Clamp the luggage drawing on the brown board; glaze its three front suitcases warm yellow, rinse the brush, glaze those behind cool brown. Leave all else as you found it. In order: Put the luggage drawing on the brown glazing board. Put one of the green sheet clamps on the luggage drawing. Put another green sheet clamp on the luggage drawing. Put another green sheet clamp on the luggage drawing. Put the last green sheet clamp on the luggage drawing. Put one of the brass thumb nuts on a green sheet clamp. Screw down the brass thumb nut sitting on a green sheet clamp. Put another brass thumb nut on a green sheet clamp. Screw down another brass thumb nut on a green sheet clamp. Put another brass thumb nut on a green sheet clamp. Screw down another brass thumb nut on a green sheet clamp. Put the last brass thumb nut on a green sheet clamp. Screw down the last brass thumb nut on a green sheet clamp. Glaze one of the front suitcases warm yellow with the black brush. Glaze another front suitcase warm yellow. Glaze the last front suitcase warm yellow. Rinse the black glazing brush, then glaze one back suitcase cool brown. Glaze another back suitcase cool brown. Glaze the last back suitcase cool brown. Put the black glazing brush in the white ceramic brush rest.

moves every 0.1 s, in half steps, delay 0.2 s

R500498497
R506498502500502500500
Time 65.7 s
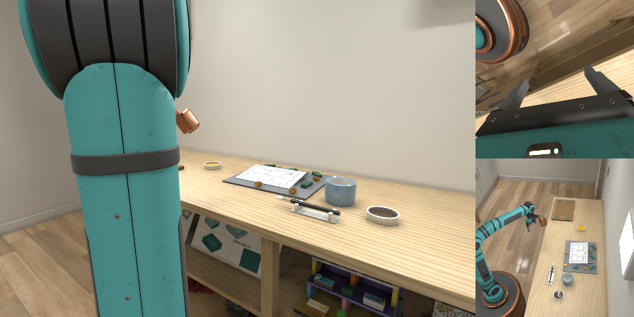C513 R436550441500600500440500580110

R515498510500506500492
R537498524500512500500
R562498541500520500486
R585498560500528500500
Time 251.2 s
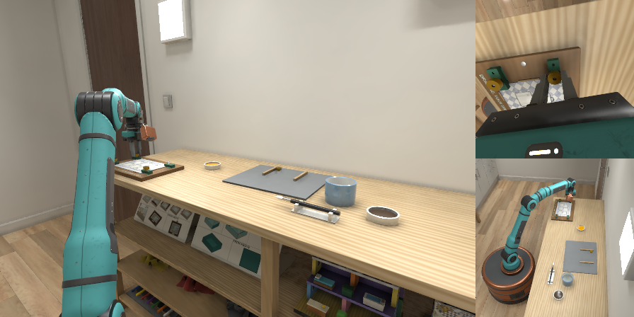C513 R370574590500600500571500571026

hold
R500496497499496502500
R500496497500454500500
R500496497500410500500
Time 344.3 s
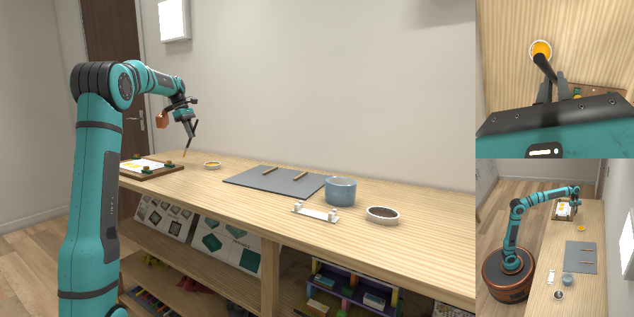C513 R457546552532594488467500406012

R622510497
R588514498
R555516498
R525512497
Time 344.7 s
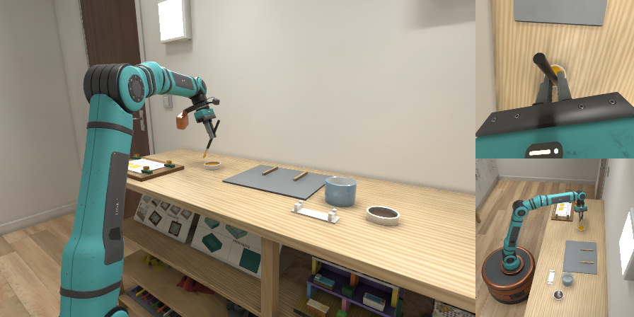C513 R480548551532594488467500406012

hold
hold
hold
R498502499
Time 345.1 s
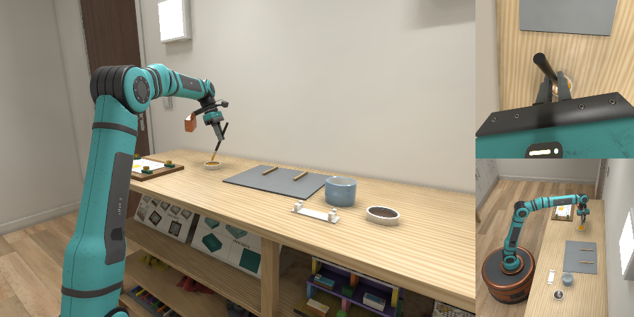C513 R485550551532594488467500406012

R498510496
R498520496
R498526493
R498526493
R499520494
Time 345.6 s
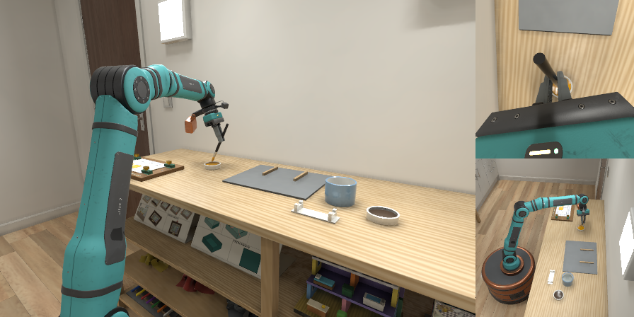C513 R485552551532594489467500406012

R502510501
R502504507
R502500507
hold
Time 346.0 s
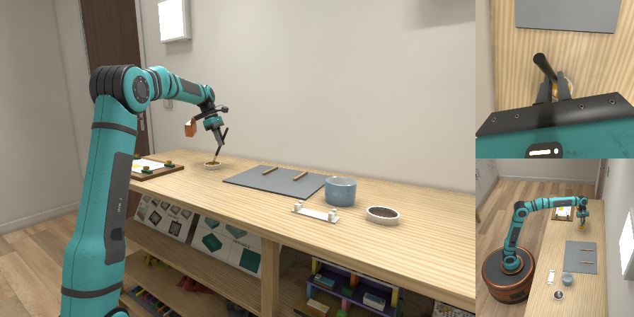C513 R485556551532594489467500406012

hold
hold
R500484497
R497472498
